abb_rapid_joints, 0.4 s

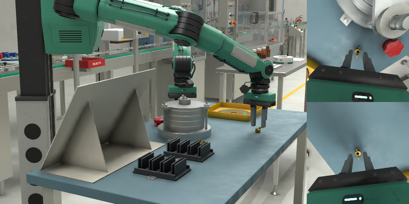R joints 77 13 -110 46 -84 65 -16, 747 -149 35, 0 0 -100, -77 64 0, 30. L joints 79 15 -117 100 73 -64 6, 468 7 35, 0 0 -100, -100 -8 0, 30. Torso joints 787. Base. Camera 342 -1879 477, 1 98 -20, 100 -1 0
T_ROB_R: MoveAbsJ [77.1,12.8,-110.1,46.1,-83.5,64.7,-15.7], vmax, fine, tool0;
T_ROB_R: g_MoveTo 29.8;
T_ROB_L: MoveAbsJ [79.3,14.9,-116.7,99.8,73.1,-63.6,6.2], vmax, fine, tool0;
T_ROB_L: g_MoveTo 29.9;
Set_torso [787.5];
Set_base [0.0,0.0,0.0];

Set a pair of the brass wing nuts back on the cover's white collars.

T_ROB_R: MoveAbsJ [76.3,12.4,-110.2,45.2,-83.7,64.1,-16.1], vmax, fine, tool0;
T_ROB_L: MoveAbsJ [78.5,14.7,-117.0,99.1,72.4,-63.1,6.1], vmax, fine, tool0;
Set_base [0.2,0.0,0.0];
